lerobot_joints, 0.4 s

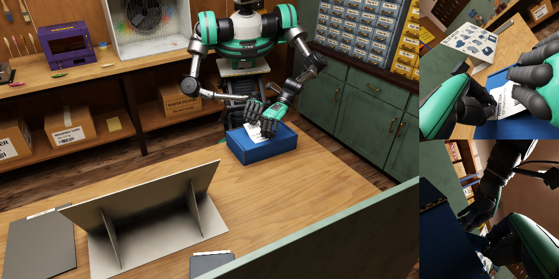R joints 40 25 -69 100 -63 -81 69, 575 -86 903, 80 -46 -38, 51 18 84, 0, tips 15 40 124, 21 52 125, 4 50 125, -12 47 122, -27 49 109. L joints 68 16 -58 68 67 -47 -16, 647 -54 889, 17 -21 -96, -57 77 -27, 0, tips 15 -44 123, 22 -52 126, 4 -50 125, -13 -51 122, -28 -53 109. Torso joints 231. Base. Camera 1605 -360 1584, -81 7 -58, 13 99 -6
{"right_j1.pos": 40.4, "right_j2.pos": 24.5, "right_j3.pos": -68.7, "right_j4.pos": 99.7, "right_j5.pos": -62.8, "right_j6.pos": -80.6, "right_j7.pos": 69.0, "right_grip.pos": 0, "right_thumb_x.pos": 15.3, "right_thumb_y.pos": 39.6, "right_thumb_z.pos": 124.2, "right_index_x.pos": 20.8, "right_index_y.pos": 52.3, "right_index_z.pos": 125.1, "right_middle_x.pos": 4.4, "right_middle_y.pos": 50.1, "right_middle_z.pos": 124.7, "right_ring_x.pos": -12.2, "right_ring_y.pos": 47.4, "right_ring_z.pos": 121.7, "right_little_x.pos": -27.1, "right_little_y.pos": 49.4, "right_little_z.pos": 109.4, "left_j1.pos": 68.2, "left_j2.pos": 15.8, "left_j3.pos": -58.1, "left_j4.pos": 68.4, "left_j5.pos": 67.1, "left_j6.pos": -46.6, "left_j7.pos": -16.1, "left_grip.pos": 0, "left_thumb_x.pos": 14.7, "left_thumb_y.pos": -43.8, "left_thumb_z.pos": 122.6, "left_index_x.pos": 21.7, "left_index_y.pos": -51.8, "left_index_z.pos": 126.1, "left_middle_x.pos": 4.0, "left_middle_y.pos": -49.9, "left_middle_z.pos": 124.9, "left_ring_x.pos": -12.6, "left_ring_y.pos": -50.9, "left_ring_z.pos": 121.8, "left_little_x.pos": -27.8, "left_little_y.pos": -52.6, "left_little_z.pos": 108.9, "t1.pos": 230.9, "forward.pos": 0.0, "left.pos": 0.0, "turn_left.pos": 0.0}

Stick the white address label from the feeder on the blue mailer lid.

{"right_j1.pos": 40.4, "right_j2.pos": 24.6, "right_j3.pos": -68.7, "right_j4.pos": 99.9, "right_j5.pos": -62.7, "right_j6.pos": -80.6, "right_j7.pos": 69.0, "right_grip.pos": 0, "right_thumb_x.pos": 13.2, "right_thumb_y.pos": 45.6, "right_thumb_z.pos": 122.2, "right_index_x.pos": 20.8, "right_index_y.pos": 48.5, "right_index_z.pos": 124.1, "right_middle_x.pos": 4.6, "right_middle_y.pos": 46.4, "right_middle_z.pos": 122.9, "right_ring_x.pos": -12.2, "right_ring_y.pos": 47.4, "right_ring_z.pos": 121.7, "right_little_x.pos": -27.0, "right_little_y.pos": 49.3, "right_little_z.pos": 109.4, "left_j1.pos": 67.8, "left_j2.pos": 15.6, "left_j3.pos": -58.3, "left_j4.pos": 67.8, "left_j5.pos": 67.0, "left_j6.pos": -46.2, "left_j7.pos": -16.5, "left_grip.pos": 0, "left_thumb_x.pos": 19.2, "left_thumb_y.pos": -74.5, "left_thumb_z.pos": 105.0, "left_index_x.pos": 19.4, "left_index_y.pos": -32.0, "left_index_z.pos": 115.9, "left_middle_x.pos": 4.9, "left_middle_y.pos": -40.8, "left_middle_z.pos": 119.8, "left_ring_x.pos": -12.6, "left_ring_y.pos": -50.9, "left_ring_z.pos": 121.8, "left_little_x.pos": -27.9, "left_little_y.pos": -52.5, "left_little_z.pos": 108.9, "t1.pos": 230.5, "forward.pos": 0.1, "left.pos": -0.1, "turn_left.pos": 0.0}
